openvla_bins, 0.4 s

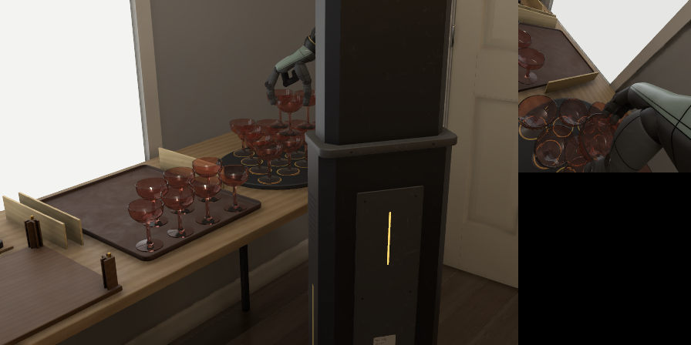R 93 -220 1993, 3 93 35, -95 -8 30, 80, tips 20 7 149, 31 106 150, 8 106 150, -13 52 67. Camera 1509, -3 -94 -35

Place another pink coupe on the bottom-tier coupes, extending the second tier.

128 127 128 128 128 128 200 128 124 128 128 130 128 128 130 128 128 127 135
